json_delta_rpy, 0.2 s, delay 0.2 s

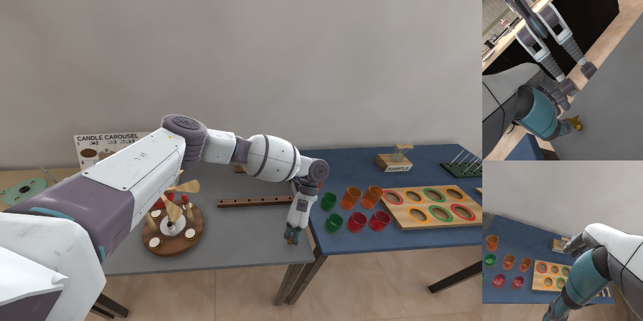R 560 -410 1331, 0 0 -100, 100 0 0, 119, tips 21 -14 152, 30 130 154, 6 130 155. L 515 -44 861, -7 -6 -100, 100 -5 -7, 18, tips 21 -39 154, 34 -77 155, 9 -77 154. Base. Head 18 42. Camera 106 25 1555, 71 23 -67, 31 -95 0

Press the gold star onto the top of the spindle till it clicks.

{"left": {"position": {"x": 0.0, "y": 0.0, "z": -7.8}}}
